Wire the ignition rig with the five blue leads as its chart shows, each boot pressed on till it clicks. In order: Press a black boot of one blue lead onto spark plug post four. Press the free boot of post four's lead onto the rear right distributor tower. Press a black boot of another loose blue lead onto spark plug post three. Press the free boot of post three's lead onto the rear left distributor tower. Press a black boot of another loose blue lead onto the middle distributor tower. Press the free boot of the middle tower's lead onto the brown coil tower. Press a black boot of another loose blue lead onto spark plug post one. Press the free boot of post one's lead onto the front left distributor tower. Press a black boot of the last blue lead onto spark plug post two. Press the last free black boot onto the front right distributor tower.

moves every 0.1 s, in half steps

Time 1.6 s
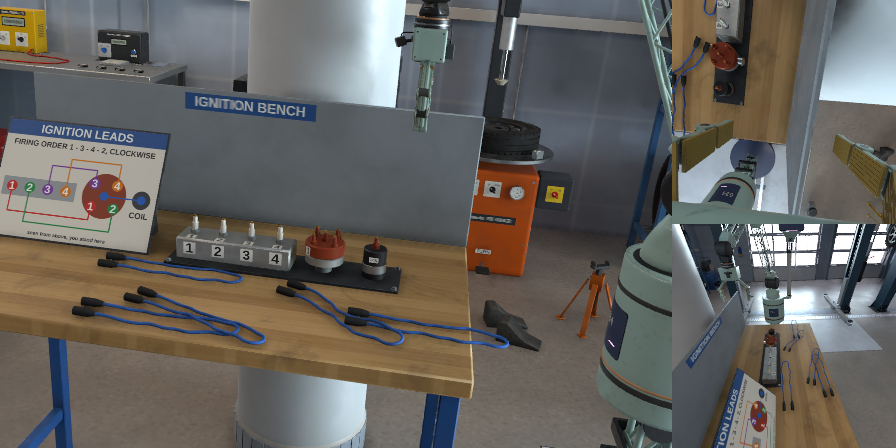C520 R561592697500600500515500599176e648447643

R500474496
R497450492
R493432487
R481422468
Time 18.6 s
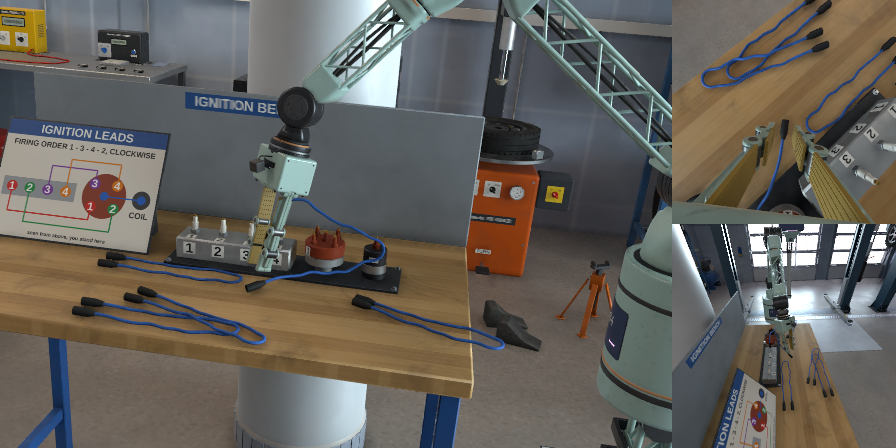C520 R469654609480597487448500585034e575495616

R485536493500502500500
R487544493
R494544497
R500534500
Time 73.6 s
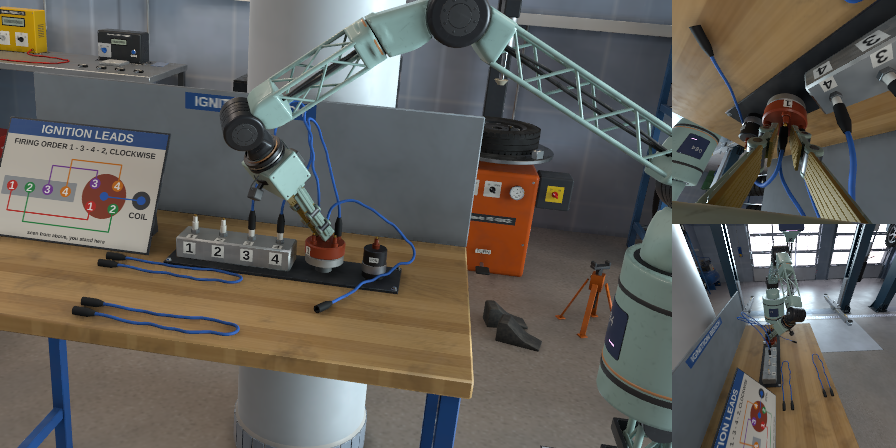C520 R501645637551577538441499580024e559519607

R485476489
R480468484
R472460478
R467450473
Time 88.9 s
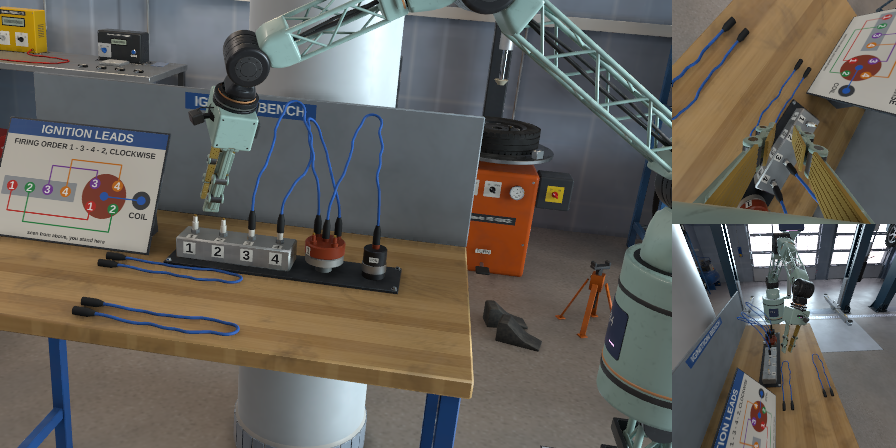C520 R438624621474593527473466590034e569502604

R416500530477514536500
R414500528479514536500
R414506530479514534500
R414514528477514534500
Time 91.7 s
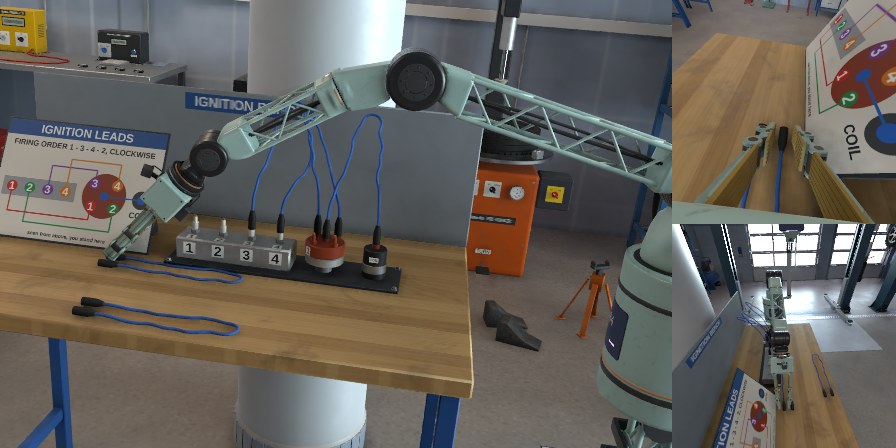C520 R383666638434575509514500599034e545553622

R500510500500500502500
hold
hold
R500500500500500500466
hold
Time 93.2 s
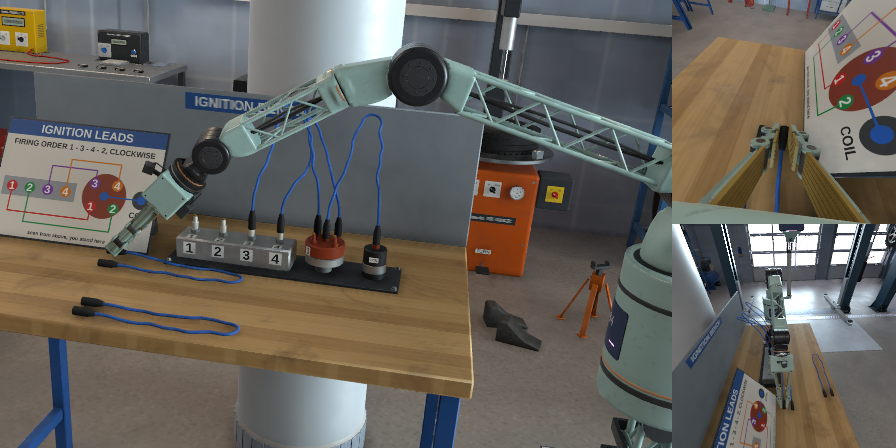C520 R383664638433574509514500599017e546549622

R520446500513490493500
R522452500521482488500
R520464498525478484500
R518472498527478484500
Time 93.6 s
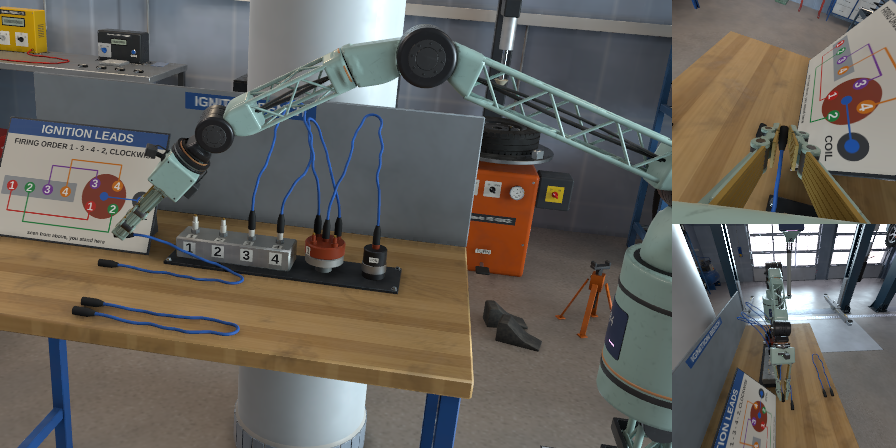C520 R388652638437577512501486599017e549540621

R518478498527478484500
R516480499527478484500
R518478498527478484500
R518478498527478484500
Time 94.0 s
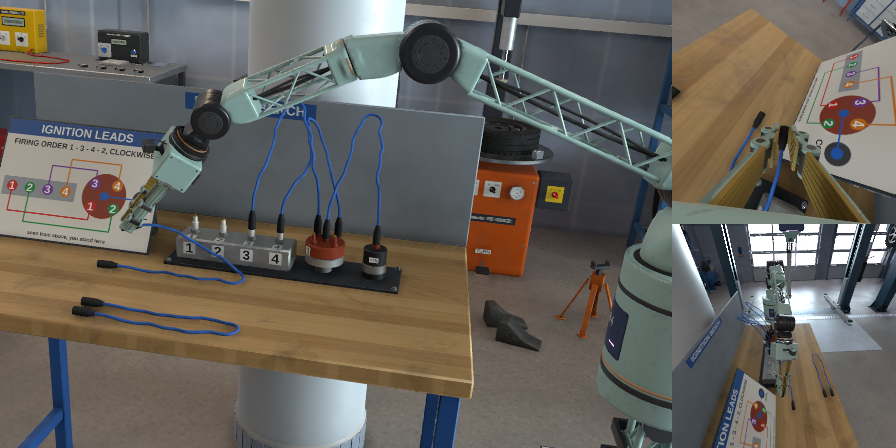C520 R392647638443581517481468593017e550538618

R518478498527478484500
R518480500527478484500
R520482500526478482500
R520480498526478482500
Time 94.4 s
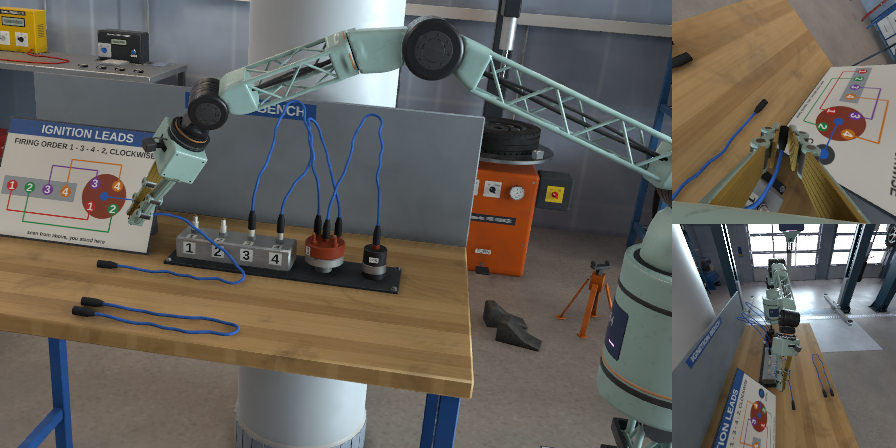C520 R396643638449583523462455580017e551536615

R520482498526478482500
R520482498526480482500
R522482498526480480500
R522482498526480480500
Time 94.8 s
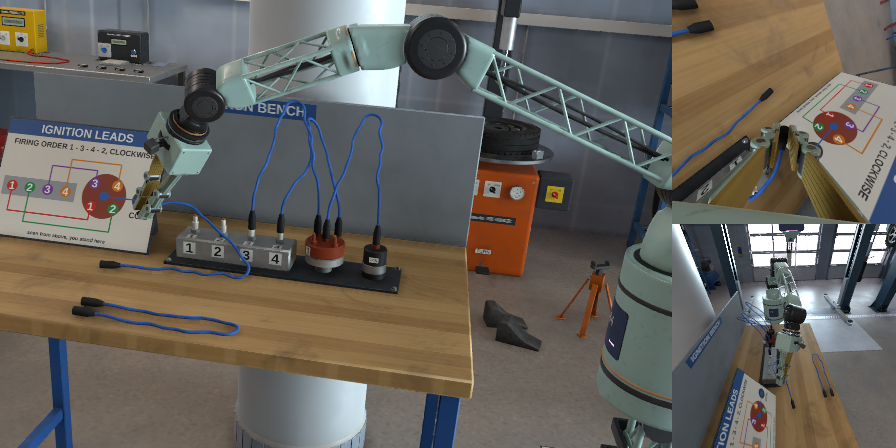C520 R400639637456584531443447563017e551535611

R520482500526480480500
R522482498526480478500
R522484498526480478500
R522484500526482478500
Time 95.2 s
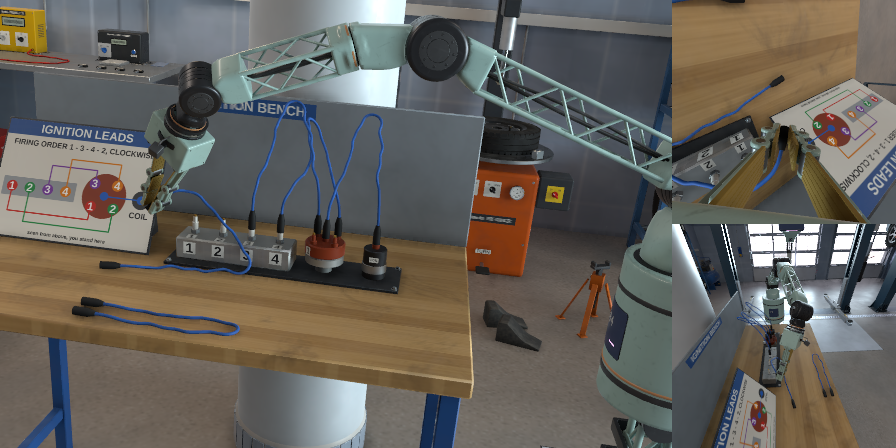C520 R405635637463584539426447543017e551535607

R522484500526482478500
R522484498526482476500
R524480498526482476500
R524482498526482476500
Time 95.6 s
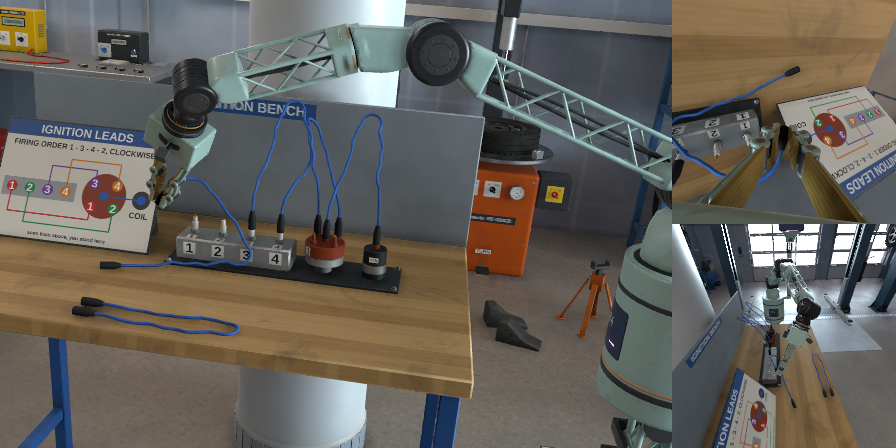C520 R409631637469582548415454525017e550537602

R524482500526484476500
R524482500526484474500
R524482500526486472500
R526482502526486472500
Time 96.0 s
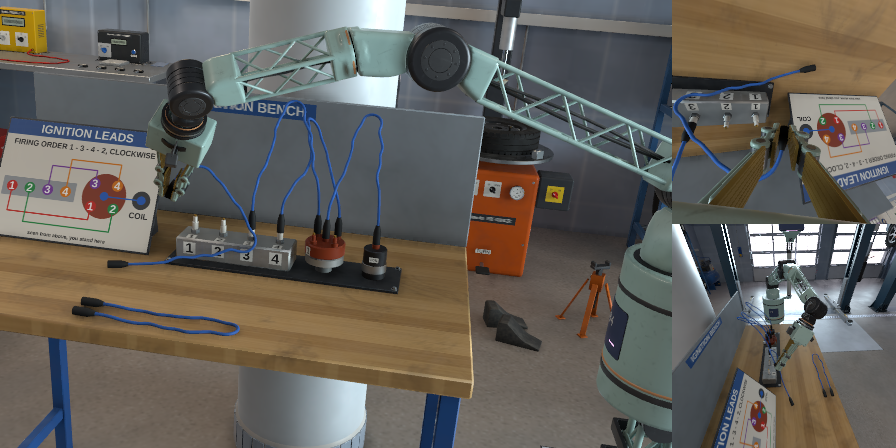C520 R414627637476578558406467505017e550539597

R528486503524488472500
R533486505524488472500
R537492511521490470500
R542500520520494472500
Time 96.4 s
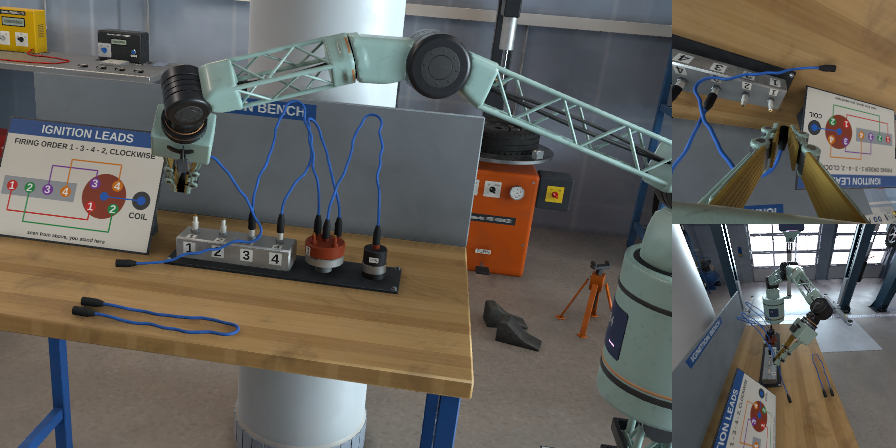C520 R422623638485571569401489490017e549542593

R535520529512498479500
R523536534507502487500
R511542531
R504536526
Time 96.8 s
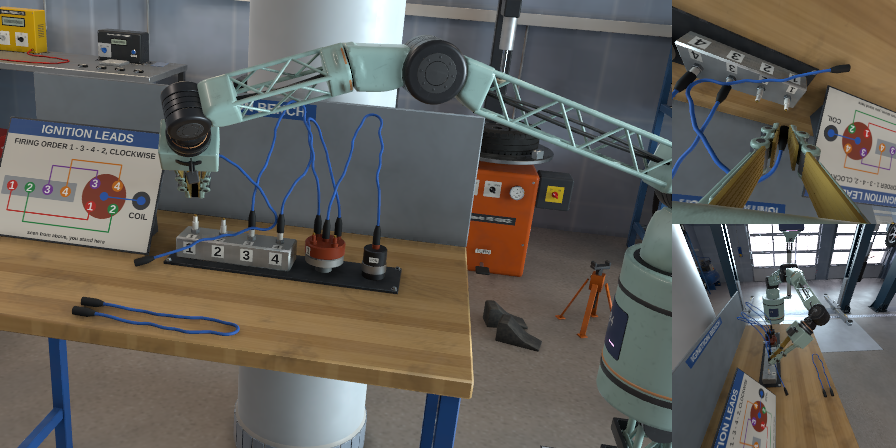C520 R427628644492568573401500489017e548545595

R501526516
R499518510
hold
hold
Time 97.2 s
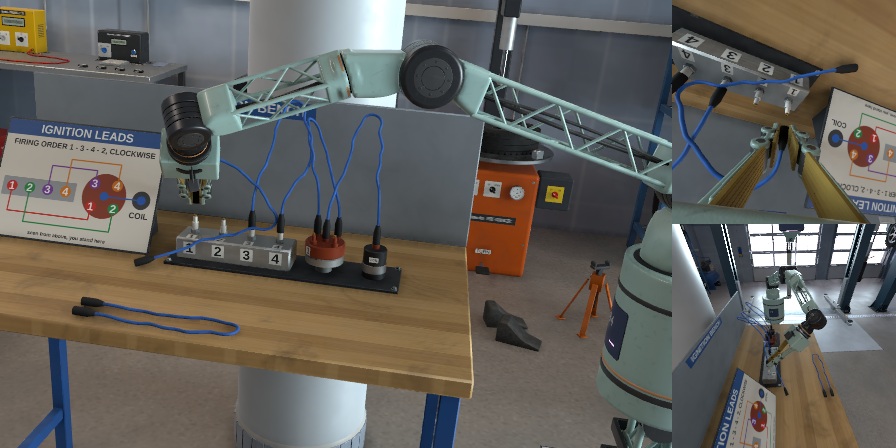C520 R427633648492568573401500489017e547547596

hold
R500500500
hold
hold
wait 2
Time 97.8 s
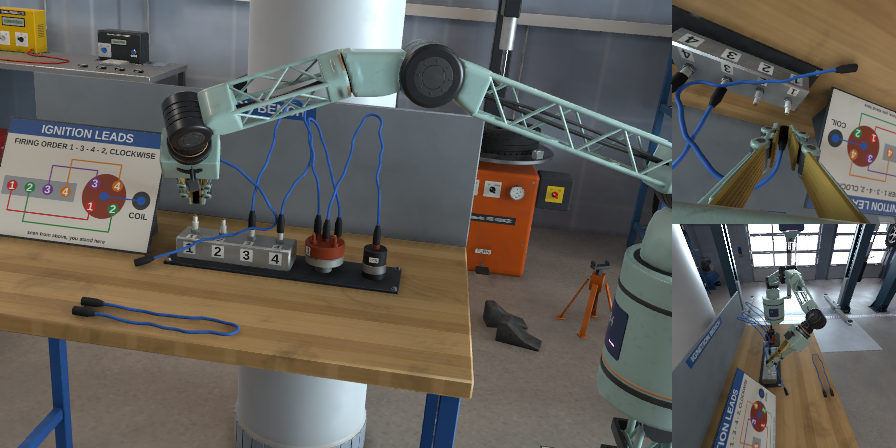C520 R427633648492568573401500489017e547546596

R498510500502500498500
R498522500
R498530500504500500500
R498526500504500500500
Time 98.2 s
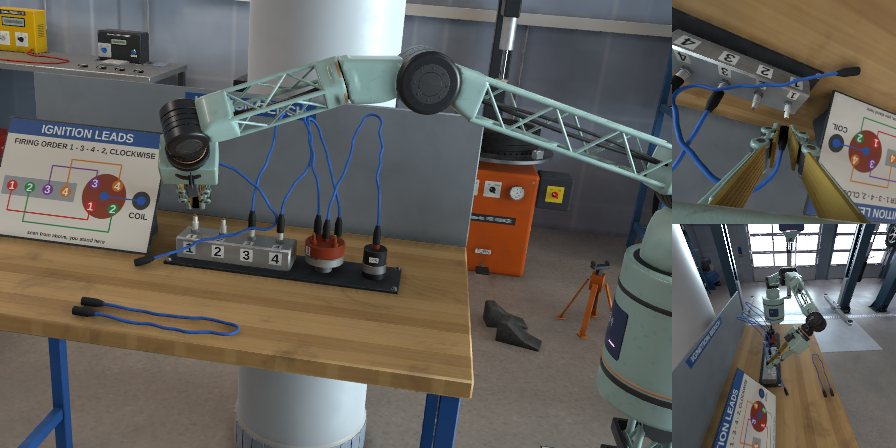C520 R427637648493567574401501489017e546550596

R498522498
R500518500
R500514500
R500514498
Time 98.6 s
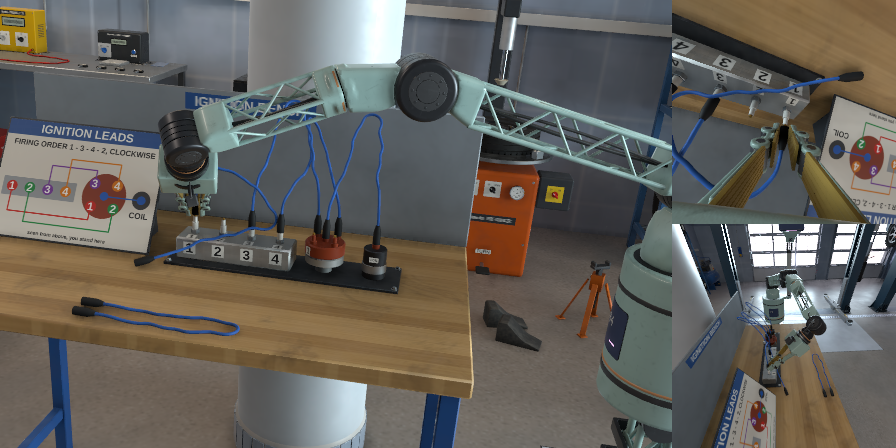C520 R426641648493566575401502489017e545553595

R500518500
R500518500
R500520500
R500524500
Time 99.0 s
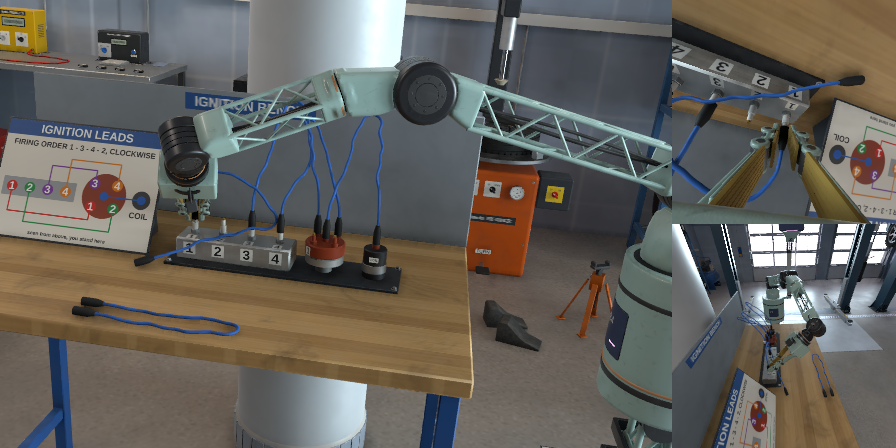C520 R426644647493566575401502489017e545555595

R500522500
R500526502
hold
hold
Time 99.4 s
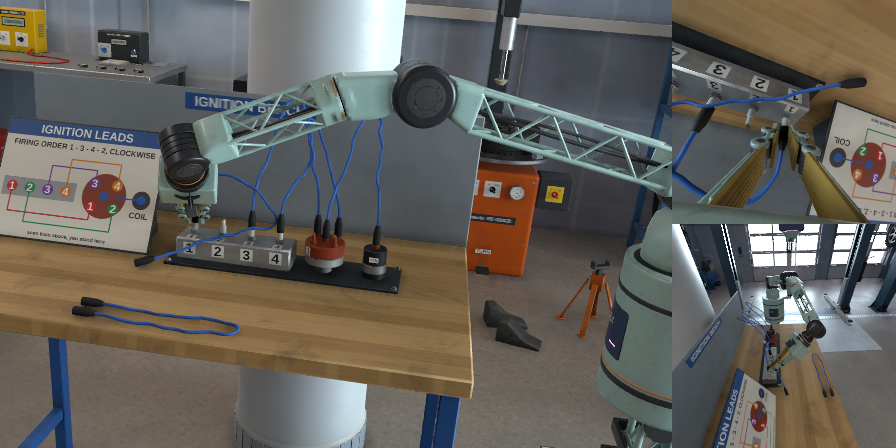C520 R426646647493565576401501489017e545556595

hold
R500512500
R500506500
R500502500
R500498500
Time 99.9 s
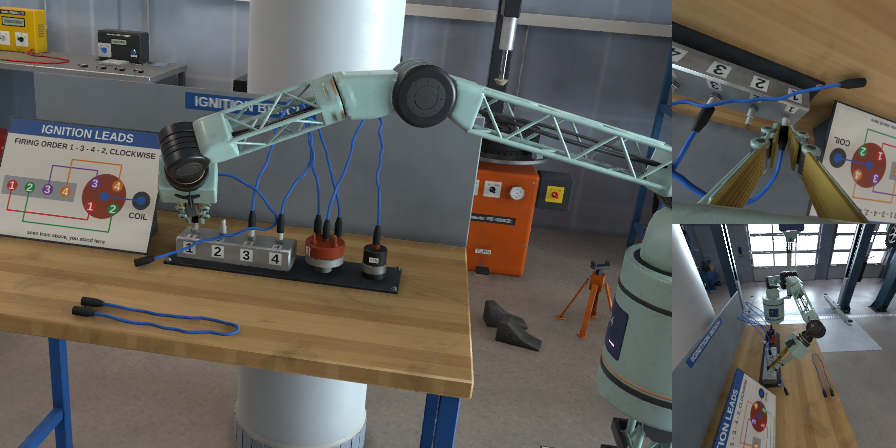C520 R426646647493566575401502489017e545556595

hold
R500498500
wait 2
R500498500500500500510
R500498500500500500507
hold
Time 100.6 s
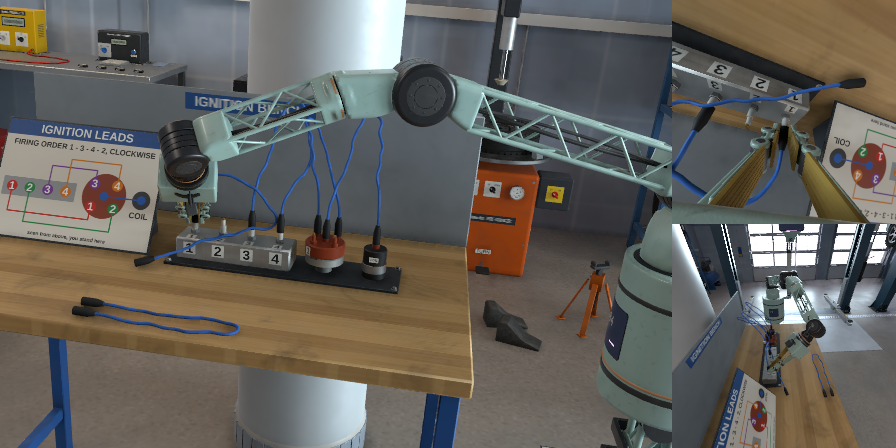C520 R426645647493566574401502489017e545555595

hold
hold
hold
R502496496
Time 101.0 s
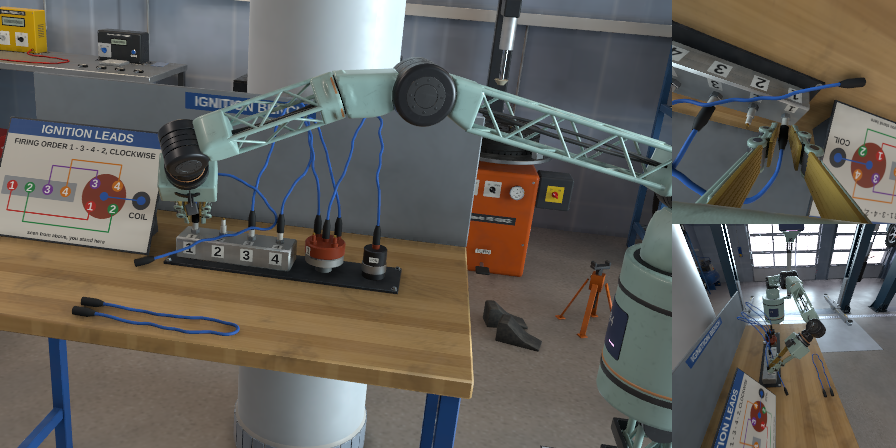C520 R426645647493566574401502489024e545555595

R501490488
R502480476
R503472468
R504462459
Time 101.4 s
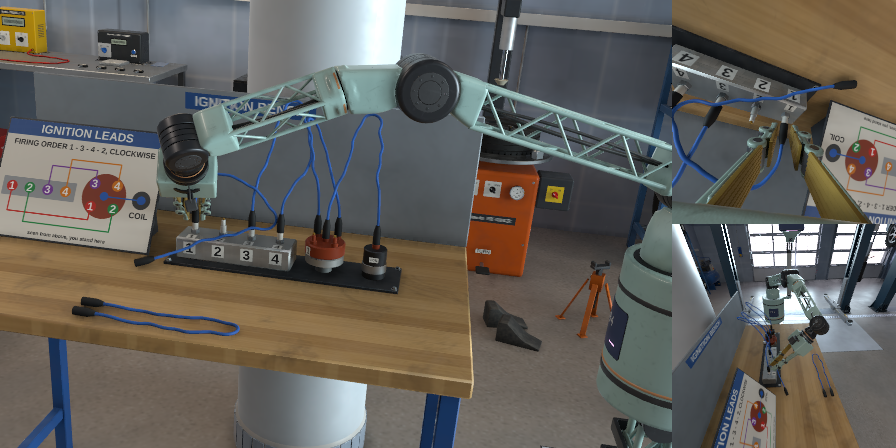C520 R427640642493566574401502489024e546553593

R506454451
R503446440498500502500
R500436430496502504500
R494438436491506511507
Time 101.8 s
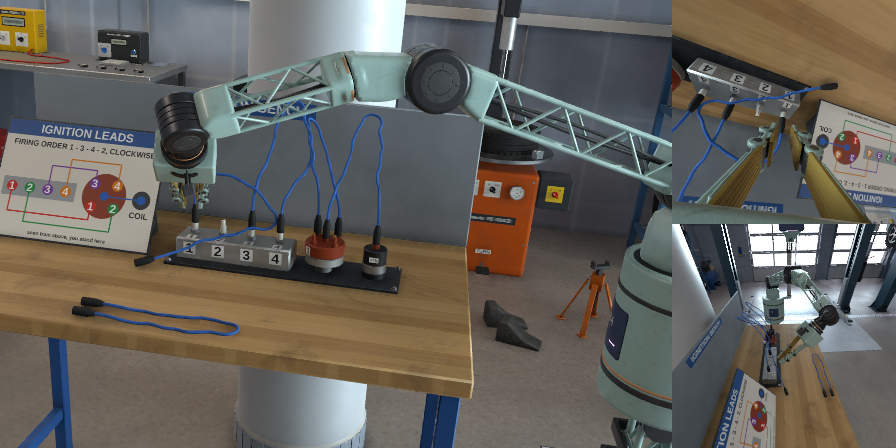C520 R427628628491568573401498489024e548547586

R488456453484512518500
R484472475478516522510
R477486488474520524500
R476492496474520524500
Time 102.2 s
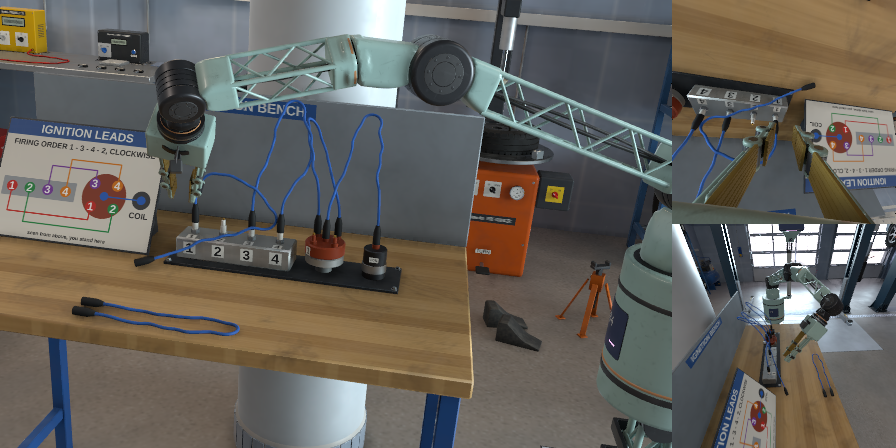C520 R423622623488576563402481504034e550543586

R472498503476520522500
R473502509476520522500
R473506513476522522500
R475508514474522520500
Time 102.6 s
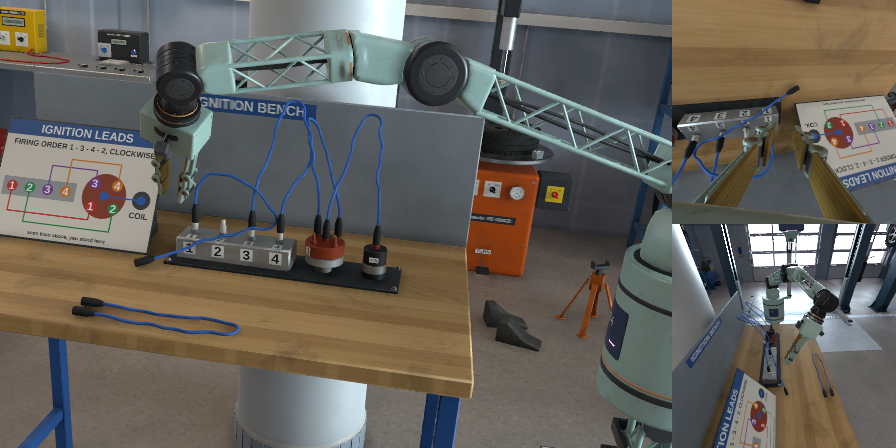C520 R418622624484584552408468524034e548545592

R473514513474522520500
R477516514474522518500
R477518510474522518500
R477520510475524516500
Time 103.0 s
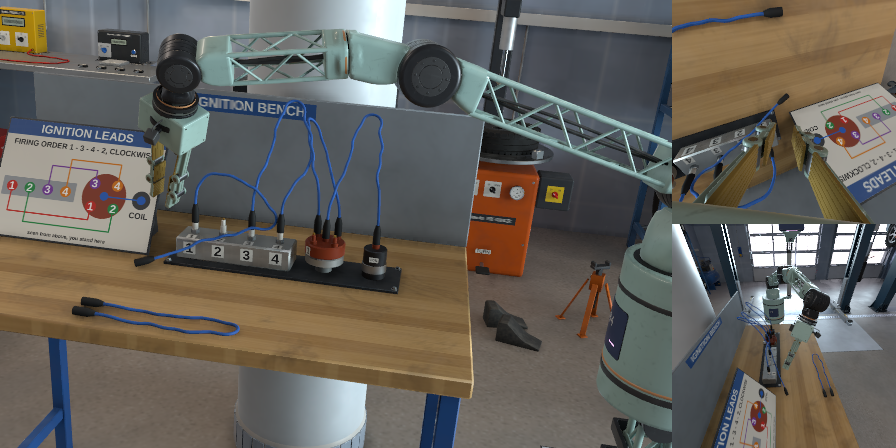C520 R414625626481589541417463542034e547547600

R479522510475524516500
R481526508473524516500
R485522509473526514500
R483524510473526513500
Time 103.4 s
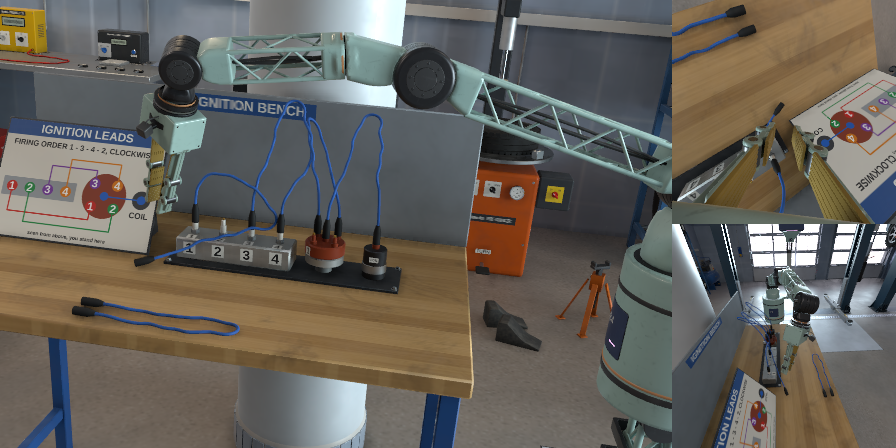C520 R409631628478594527434465566034e546549606

R483528508473526511500
R487528509473526511500
R487528507473526511500
R486526505473526511500
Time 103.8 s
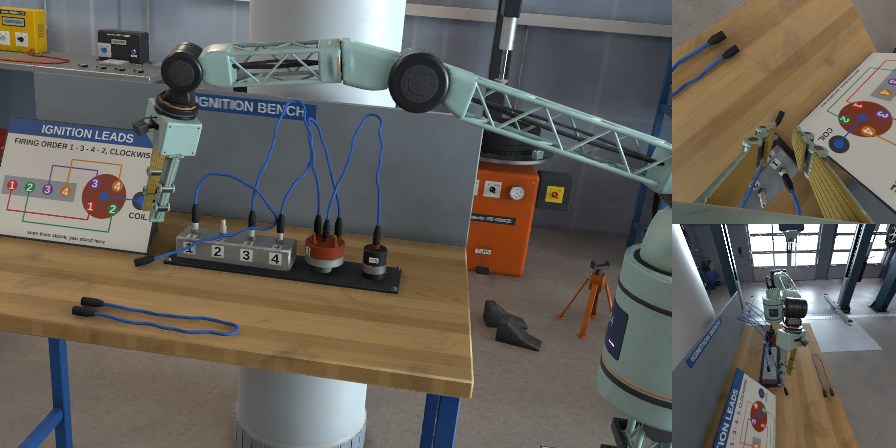C520 R407636629476596514451475583034e545552613

R486526505473528509500
R489528507472528507500
R488530505472526507500
R489532507474524506500
